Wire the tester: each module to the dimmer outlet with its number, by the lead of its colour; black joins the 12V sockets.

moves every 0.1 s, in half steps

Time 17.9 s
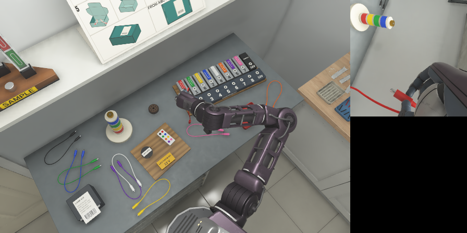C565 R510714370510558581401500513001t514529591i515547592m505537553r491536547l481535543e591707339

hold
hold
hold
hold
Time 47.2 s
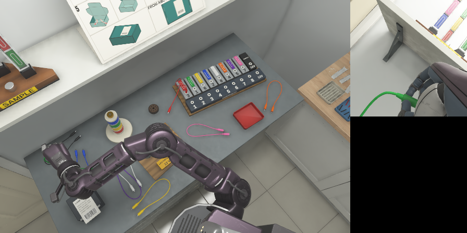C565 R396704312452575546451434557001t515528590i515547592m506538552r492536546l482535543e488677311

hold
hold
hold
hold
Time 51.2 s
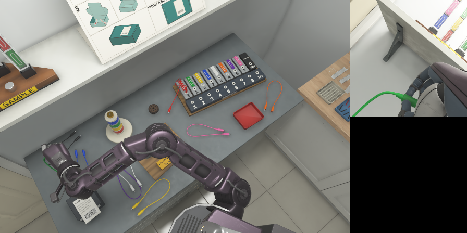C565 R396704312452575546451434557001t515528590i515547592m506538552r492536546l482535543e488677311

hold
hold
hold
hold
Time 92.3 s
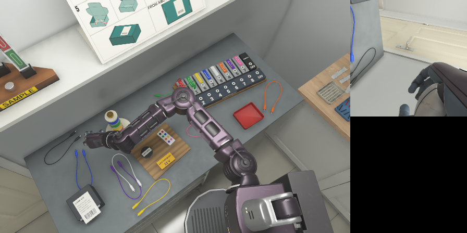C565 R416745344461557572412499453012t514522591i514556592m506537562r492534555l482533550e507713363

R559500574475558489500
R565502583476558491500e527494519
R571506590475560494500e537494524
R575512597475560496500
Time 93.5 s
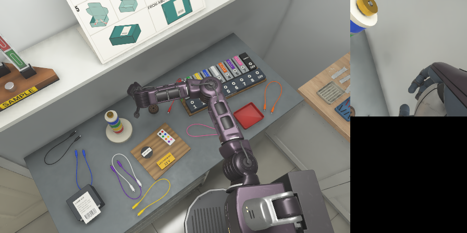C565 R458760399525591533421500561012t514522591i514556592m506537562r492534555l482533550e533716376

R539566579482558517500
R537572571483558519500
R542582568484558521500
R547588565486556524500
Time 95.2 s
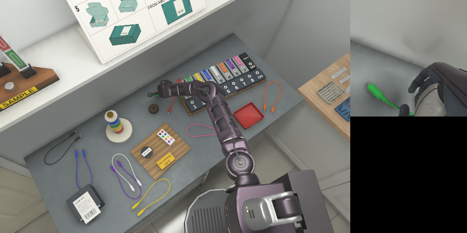C565 R483804427503600500496500600012t514522591i514556592m506537562r492534555l482533550e535724376

R455542494
R458546495500498504500
R472542496
R489530497
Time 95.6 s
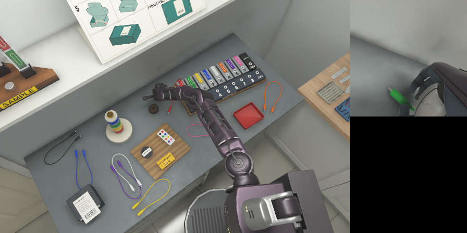C565 R475812427501600500495500600012t514522591i514556592m506537562r492534555l482533550e524730372

R501516497
R502504496
hold
hold
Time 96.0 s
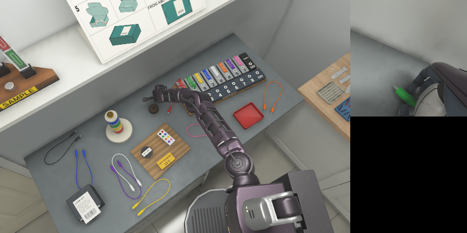C565 R475814427500600500495500600012t514522591i514556592m506537562r492534555l482533550e522731371

hold
Rt501505500i501495500
hold
Ri500495500
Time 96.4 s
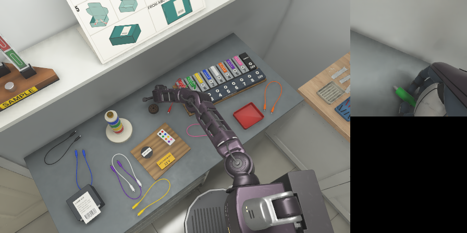C565 R475814427500600500495500600006t515526591i515552592m506537562r492534555l482533550e522731371

Ri500495500
Ri501495500
Rt499497499i500499499
Rt500501498i501498498l501500499
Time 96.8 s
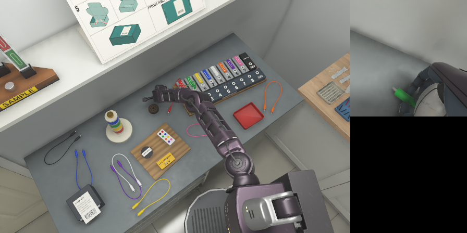C565 R475814427500600500495500600006t515525591i515549591m506537562r492534555l482533550e522731371

Rt500504497i500497497m500500498r500500498l501500498
Rt501506497i501495497m500500497
Rt501506498i501494498r500500498l500500498
Rm500500497r500500498l500500498
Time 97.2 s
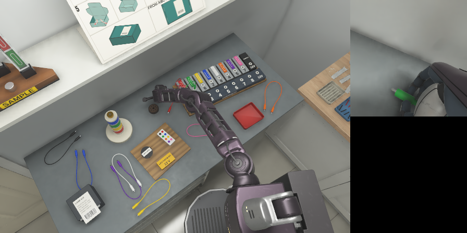C565 R475814427500600500495500600003t515527589i516548591m506537559r492534553l482533548e522731371

R501494497r500500498
R501488497t500506498i501494498m500500497r500500498l501500498
R501484497r500500498
R502482496t501507498m500500498r500500498l500500498
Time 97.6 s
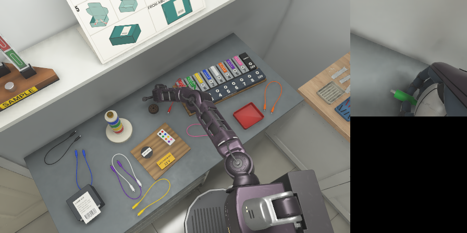C565 R475813427501600500495500600003t514527590i516547591m506537556r492534551l483533546e523731371

Ri501494497m500500498r500500498l500500498
hold
Ri501493496m500500498r500501498l500501499
hold
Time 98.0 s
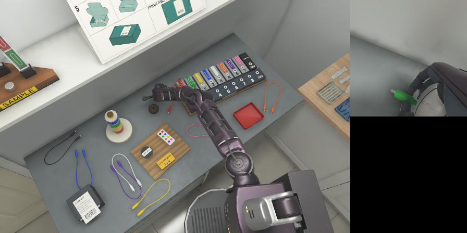C565 R475812427500600500495500600002t515528590i516547591m506537553r492534548l482534544e524730372

R501498497
R501488497500498500500t502513494i503488493m500500501r499501500l500501500
R501472497t503521487i505481486
R501444497501494497500t504524483i506478482
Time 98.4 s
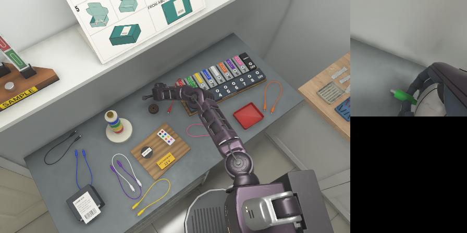C565 R475809427501600500494500600000t515529590i516547591m506537554r491535548l482535544e525729373

R501412497501488490500t504524483m500501499r500501499
R498392497504476484500t504524484l500500499
R496390493505464476500
R490406492508456470500i506478482
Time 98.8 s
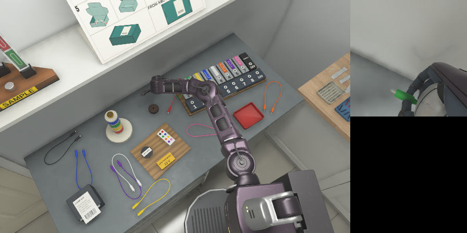C565 R474790426512599503477499597000t515530590i516547591m506538553r491536547l482535543e533722376

R484424488510450466500
R480444486515448466500
R479456484516448468500
R479466484520448470500
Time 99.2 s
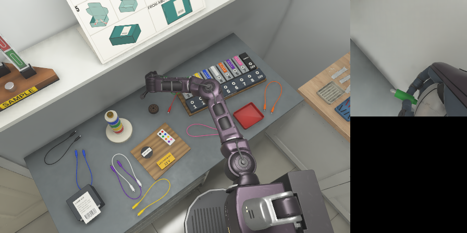C565 R471779425529594519446499584000t515530590i516547591m506538553r491536547l482535543e534720376

R476472482521448472500
R472480479523448472500
R468484477527448475500
R464488475529448478500
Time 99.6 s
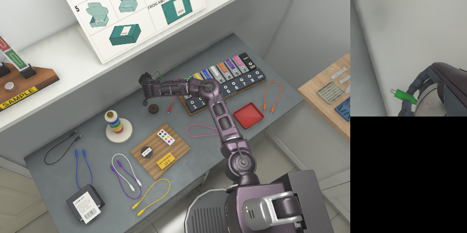C565 R467776423534585541424499565000t515530590i516547591m506538553r491536547l482535543e534720376

R463492473530448480500
R472496477529450483500
R490500487529454486500
R523504503524462490500
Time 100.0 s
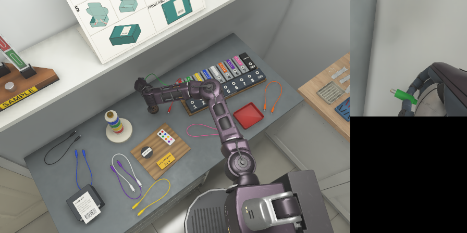C565 R461774420524569568406500533000t515530590i516547591m506538553r491536547l482535543e536721377

R561506522518472494500
R578504531511484496500
R570500529506490499500
R542500517
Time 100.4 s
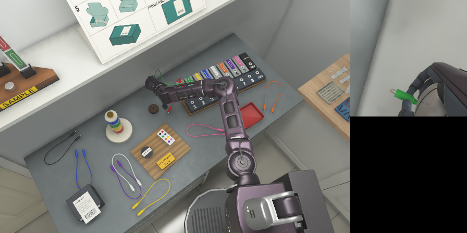C565 R473775425518563575403500523000t515530590i516547591m506538553r491536547l482535543e549721379

R517500506
hold
hold
hold
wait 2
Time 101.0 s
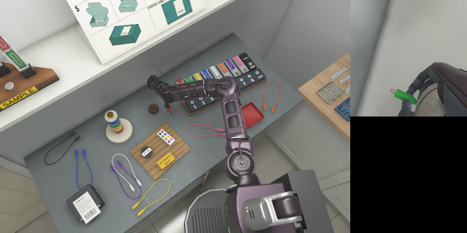C565 R475775426517563576403500522000t515530590i516547591m506538553r491536547l482535543e551721379

R497498495 B500500499
R490498492 B499499498
R485498486502498499500 B498498496
R481498483 B497498494
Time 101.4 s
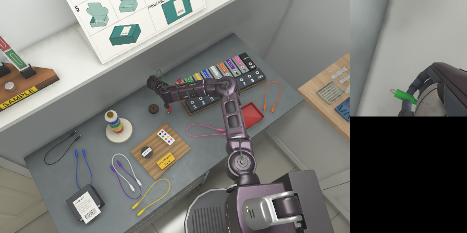C565 R474775426518563576403500523000t515530590i516547591m506538553r491536547l482535543e551721379

R476500479500496500500 B496497491
R469498474500496500500 B496497490
R462498471500494500500 B495496488
R457498465500494500500 B495496487
